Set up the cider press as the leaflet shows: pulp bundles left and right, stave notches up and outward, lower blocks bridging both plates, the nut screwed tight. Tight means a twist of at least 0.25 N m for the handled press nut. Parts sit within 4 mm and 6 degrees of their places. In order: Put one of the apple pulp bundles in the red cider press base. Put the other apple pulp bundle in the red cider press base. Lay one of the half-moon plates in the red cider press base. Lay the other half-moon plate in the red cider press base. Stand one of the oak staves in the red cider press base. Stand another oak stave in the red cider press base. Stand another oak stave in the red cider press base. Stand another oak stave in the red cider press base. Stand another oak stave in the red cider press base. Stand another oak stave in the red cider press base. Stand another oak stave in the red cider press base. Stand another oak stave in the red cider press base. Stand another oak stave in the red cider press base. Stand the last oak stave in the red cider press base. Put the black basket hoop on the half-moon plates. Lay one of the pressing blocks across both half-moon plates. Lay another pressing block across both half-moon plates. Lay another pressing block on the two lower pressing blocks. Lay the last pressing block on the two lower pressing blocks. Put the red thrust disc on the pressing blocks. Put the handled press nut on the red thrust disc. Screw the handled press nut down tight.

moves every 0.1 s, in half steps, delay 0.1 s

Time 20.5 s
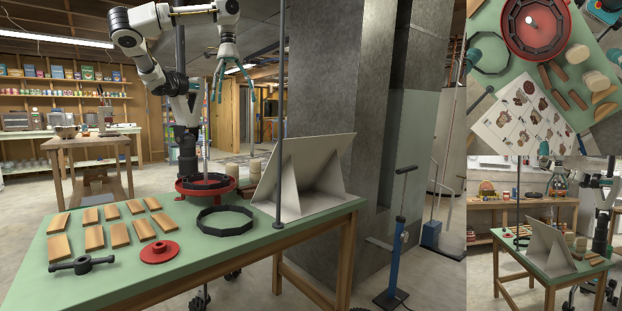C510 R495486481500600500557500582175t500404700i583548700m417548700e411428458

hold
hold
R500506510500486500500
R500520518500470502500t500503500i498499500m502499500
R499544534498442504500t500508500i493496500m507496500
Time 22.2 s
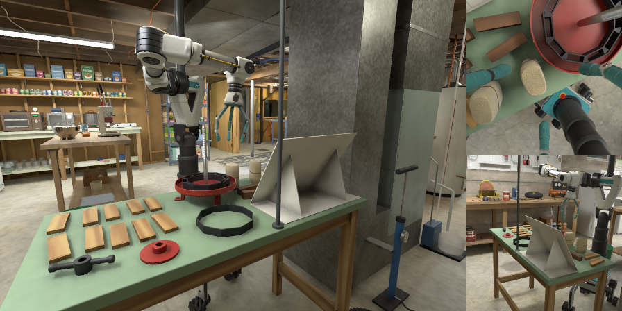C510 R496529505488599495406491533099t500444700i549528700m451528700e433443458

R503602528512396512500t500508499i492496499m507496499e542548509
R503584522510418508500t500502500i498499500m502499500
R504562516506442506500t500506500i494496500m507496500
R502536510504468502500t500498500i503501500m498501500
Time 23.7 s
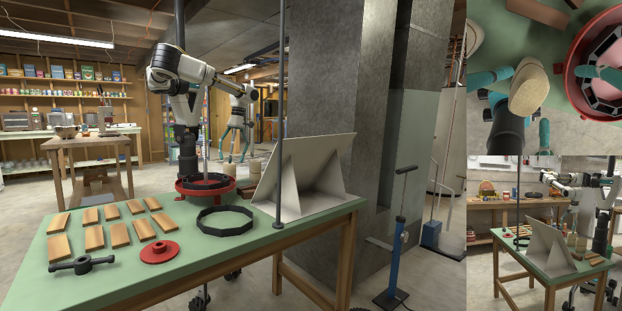C510 R496551511484598493411483458091t500448699i545526699m455526699e443454461

R500496504
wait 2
R490500520500504500500
R481504536500508500500
R477520545500508500500
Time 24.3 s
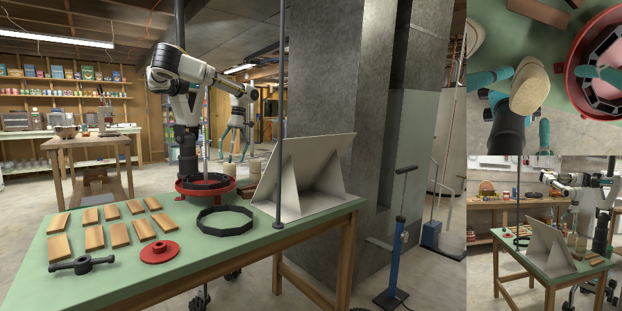C510 R496551511484598493411483458091t500448699i545526699m455526699e444454461

R481536540498508500500
R487546526
R496542512
R498528506
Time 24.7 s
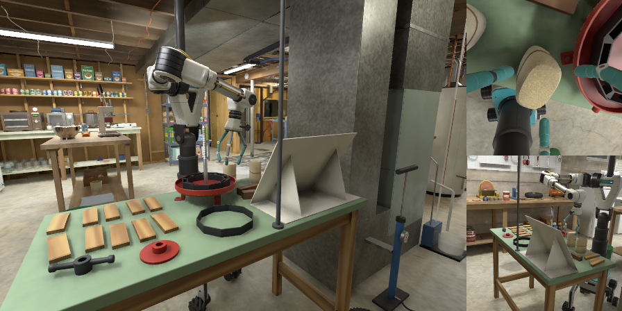C510 R493556517484598493409482462091t500448699i545526699m455526699e446457462

hold
hold
hold
Rt500503500i497499500m502498500
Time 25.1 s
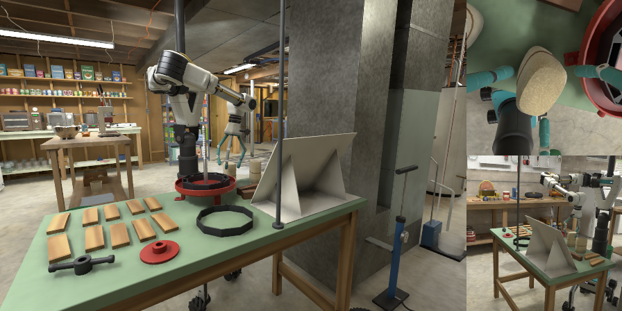C510 R493560518484598493409482463091t500448699i545526699m455526699e447459462

Rt500509500i493496500m507496500
Rt500512500i489494500m511494500
Rt500512500i490494500m511494500
Rt500512500i490494500m510494500
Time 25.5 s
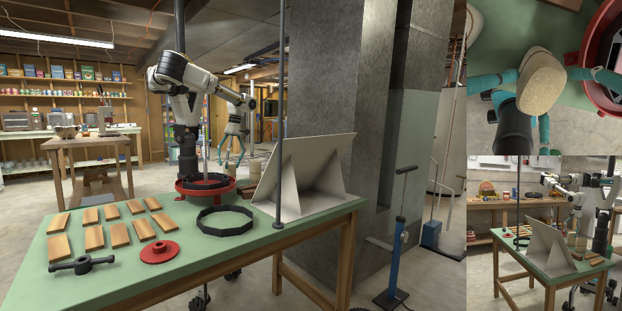C510 R493560518484598493409482463071t500459699i537521699m464521699e447459462

Rt500503500i497498500m503498500
Rt500508498i490494498m510494498
Rt500516496i480488495m520488495
R500496502t500521495i475485493m525485493
R500486502i477485493m523485493
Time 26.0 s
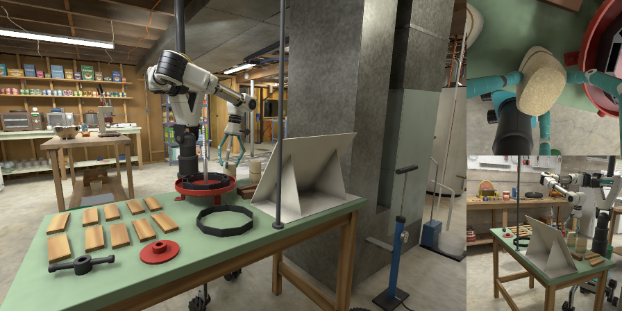C510 R493560518484598493409483463059t500463699i530519699m470519699e447459462

R500472502m522484493
R500444498500498500500
R500418490500494500500
R499392474500490500500e458442485
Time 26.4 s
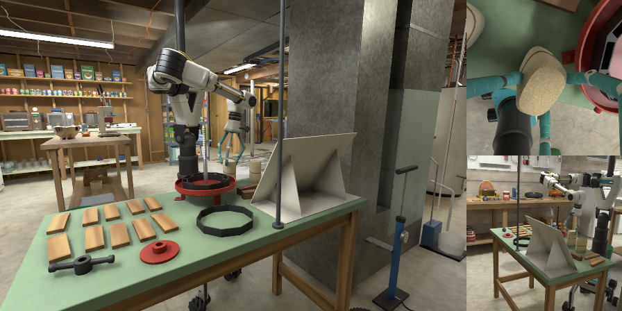C510 R493555517484598493409482462058t500464699i529518699m470518699e446458462

R493382454500488500500i479484493
R482388430500488500500
R472406409500488500500
R459434391500488500500m521484493
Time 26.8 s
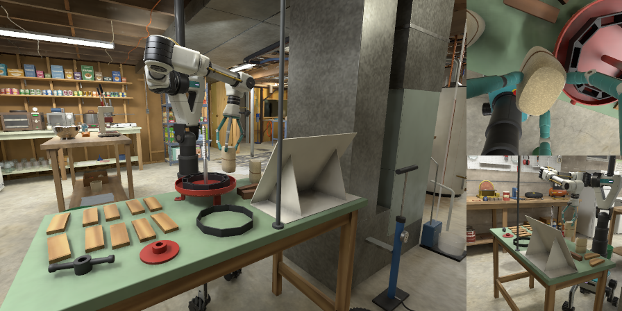C510 R491537509485599492412483456058t500463699i530518699m471518699e438448459

R451458383500488500500e379490477
R445490391500488500500e384500483
R448512405498490500500i480483494m521483494
R460524431
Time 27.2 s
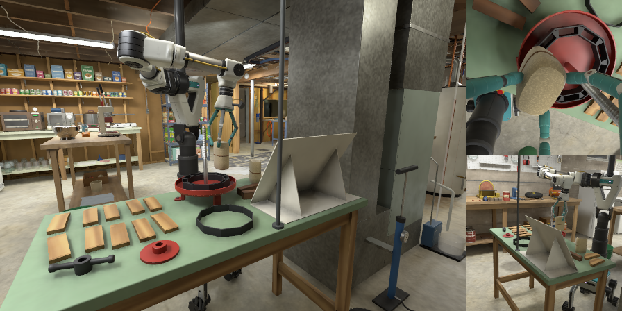C510 R483532490486599492415484450058t500463699i530518699m470518699e419446455

R473524455498496502500
R486516480
Rm519483494
hold
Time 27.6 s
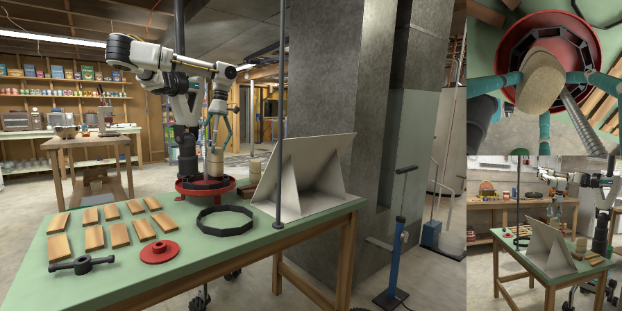C510 R479536481485598491416483448058t500463699i530517699m471517699e410448454

hold
hold
R494502502500500498500
R490510498500502496500i481483494
R486528498
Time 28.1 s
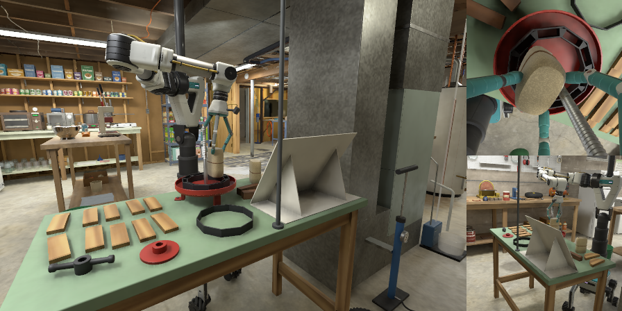C510 R479537481485598491416483448058t500462699i530517699m470517699e410448454

R490540498500504498500
R494540500
R498528502m519482494
R500512504
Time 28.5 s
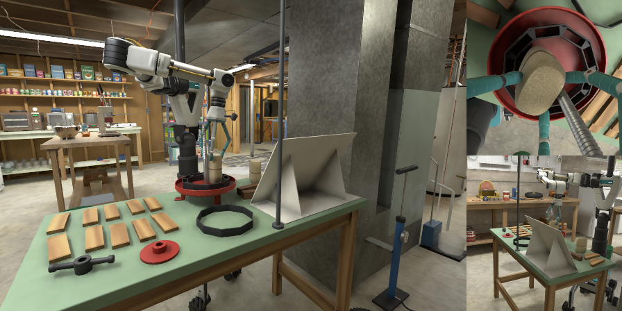C510 R477544480486599491415484450058t500462699i530517699m470517699e408451454

hold
hold
Ri482483494
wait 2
R498500502t500511498i491491497m510491497
Rt500501500i499500500m500500501
Rt500499500i501501500m499500500
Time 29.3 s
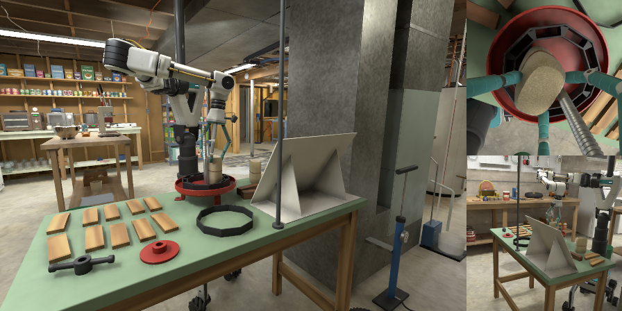C510 R477545480486599491415484450058t500462699i530517699m470516699e408452453

R500498504t500499500i501501500m499500500
Rt500498500i502500500m498500500
Rt500498500i502501500m498501500
Rt500491500i509505500m490505500
Ri509505500m490506500
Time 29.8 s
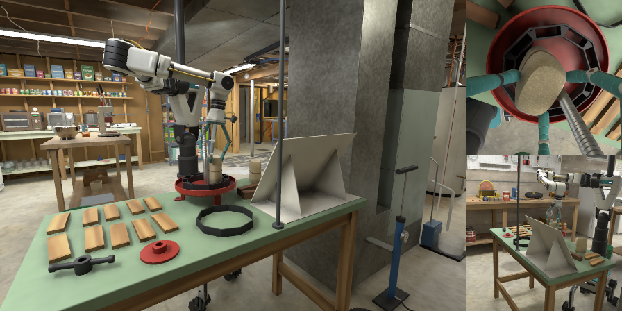C510 R477545481486599491415484450066t500458699i533519699m467518699e408452453

Rt500495500m493505500
hold
R500492502
R500482502
R502462504
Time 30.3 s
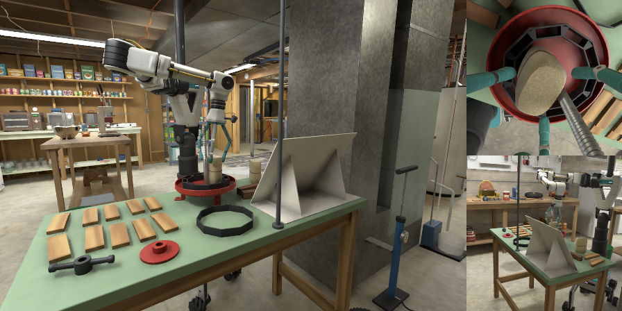C510 R477545481486599491415484450083t500451699i541524699m458524699e408452453

R506440510
R519428526500504500500t500496500i504503500m496502500
R541426547500510500500e546464505
R564444572500514500500
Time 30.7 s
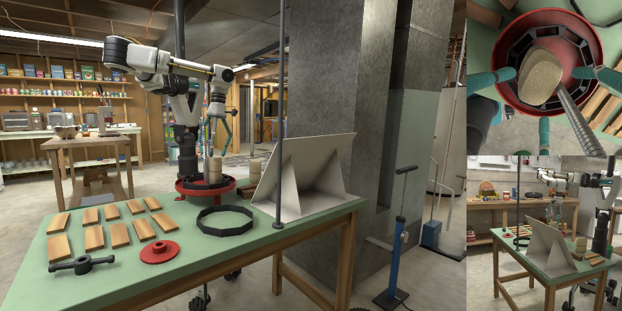C510 R478537481487599491415484450085t500450699i542524699m457525699e408449454

R586466590500518500500
R598492604500518500500
R603512610500520502500
R605522610500520500500e645508543
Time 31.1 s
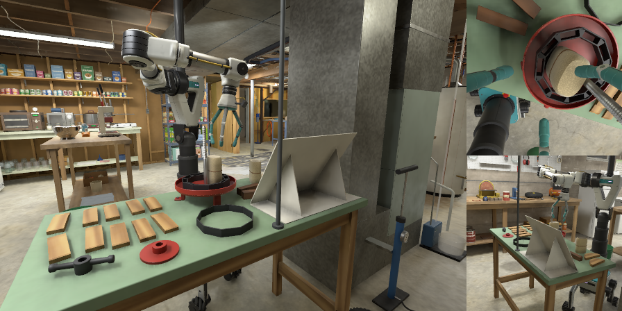C510 R490530494486599493411484458092t500447699i545526699m455526699e426445456

R603532610500522500500e637512549
R602540606500520500500
R600552604500520500500
R592560598500518500500
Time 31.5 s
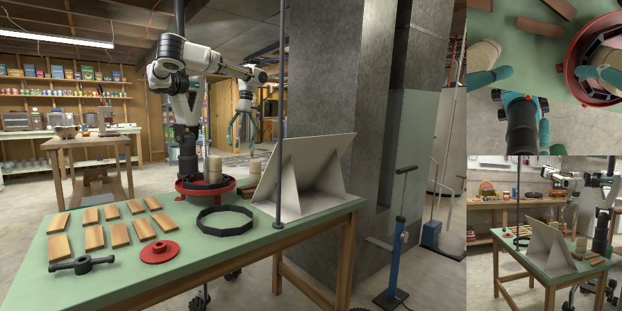C510 R508535512484598494407482469092t500447699i545526699m455526699e450446464

R580570588500516498500
R560570569500512498500
R539558547
R521540529500504498500
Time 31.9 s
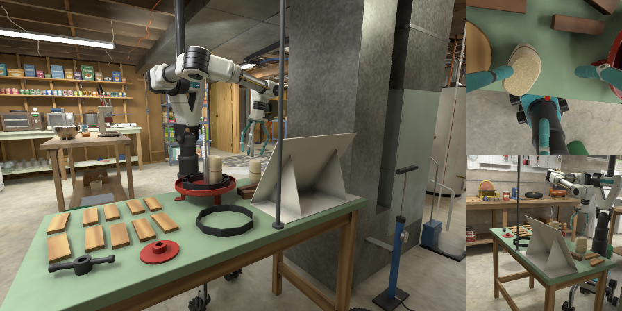C510 R522547527482598496404482478092t500447699i545526699m455526699e468454475

hold
hold
hold
hold
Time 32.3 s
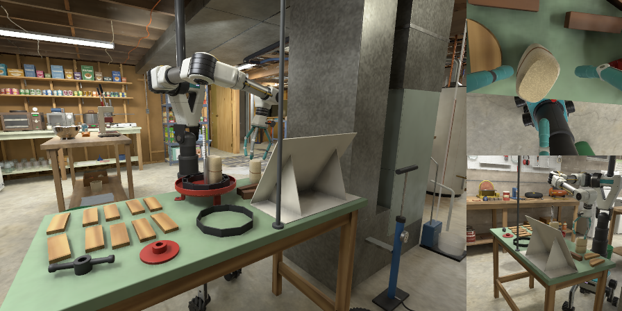C510 R525552531483598496404482480092t500447699i545526699m455526699e471457478

R500506504
R500516504500502498500
R500530504
R500540502502504498500
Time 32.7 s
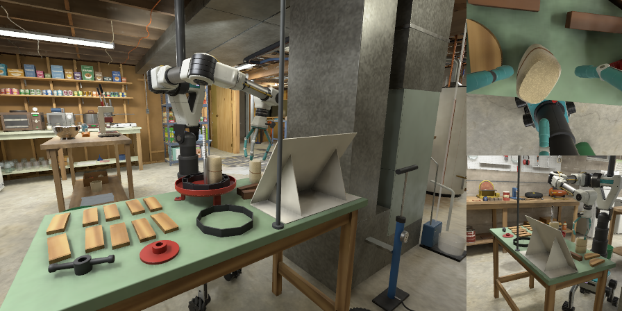C510 R525553531483599496404483480092t500447699i545526699m455526699e471458478

R500540502
R500532502
R500518504500502500500
Rt500503500i497498500m503499500
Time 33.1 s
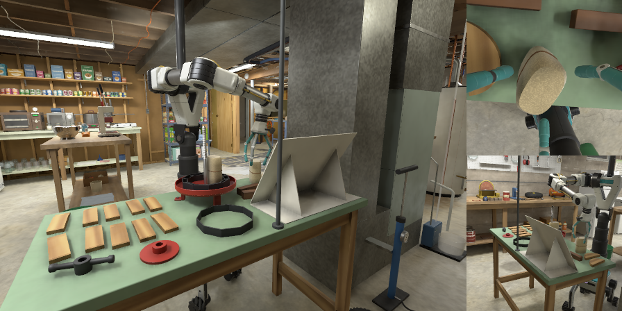C510 R525560531484599497403483481092t500447699i545526699m455526699e471462478

Rt500509500i493495500m507496500
Rt500512500i489494500m511494500
Rt500512500i490494500m510494500
Rt500512500i490494500m510494500
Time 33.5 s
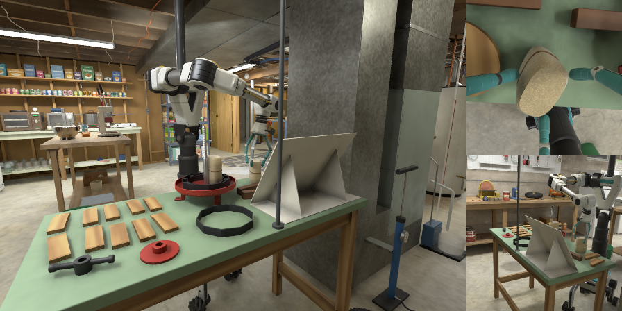C510 R525561531483599497403483482071t500458699i536521699m463521699e472462478

Rt500502500i497498500m503498500
Rt500507499i489493498m510494498
Rt500516497i479487495m520488495
R500496502t500521495i474484493m525486493
R498484502i476485493m522486493
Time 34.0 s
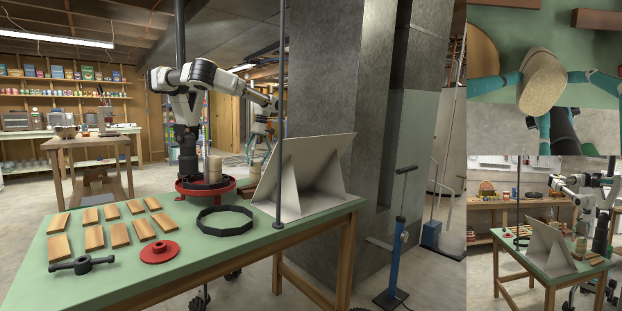C510 R525561531483599497403483482059t500463699i531519699m470518699e472462478

R496468502498504500500
R484434500498518498500i478484493e482458484
R468404495496538494500m520485494
R444376489492566490500
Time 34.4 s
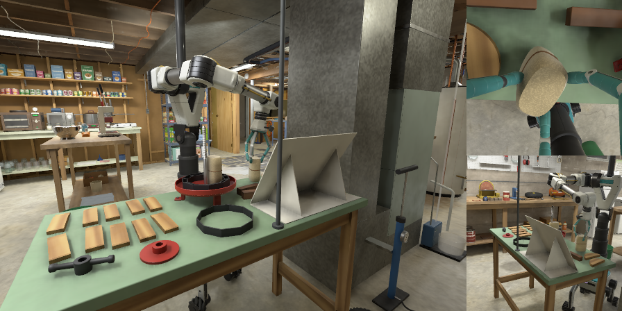C510 R523555531484599497402484487058t500464699i530519699m471518699e471460478

R418368484492590488500
R396374478492608488500
R379390473494618488500
R365410465496624490500i478483493e345446436
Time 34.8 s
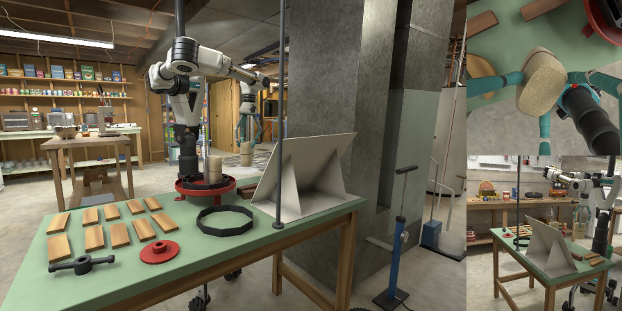C510 R511535527491600500407492537058t500463699i530519699m471518699e457447468

R357426459498626490500
R351442449500626492500
R351456441502624492500
R354466429506624494500i479482493m519484494
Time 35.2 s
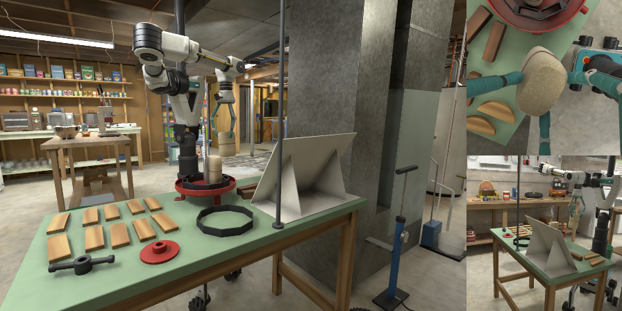C510 R488523520499600503454497589058t500463699i530518699m471518699e430439458

R358474419508624494500
R364480407512626494500
R372486397512624496500
R389494385514622496500
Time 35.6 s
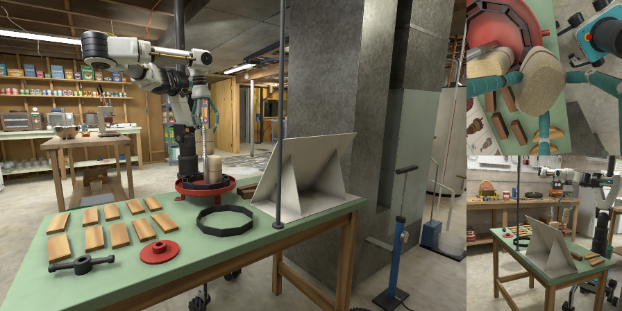C510 R465519506507600506524492597058t500463699i530518699m471517699e389446456

R407506378516616498500
R445526373514598498500
R481548378512574500500
R528568399506544500500
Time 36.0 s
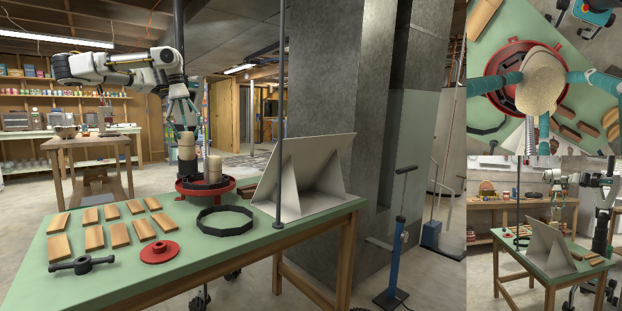C510 R451521485514599509576483563058t500463699i530517699m471517699e355458468

R558580425502522500500
R565570456t500520496i480482493m518484494
R555554477
R534528493
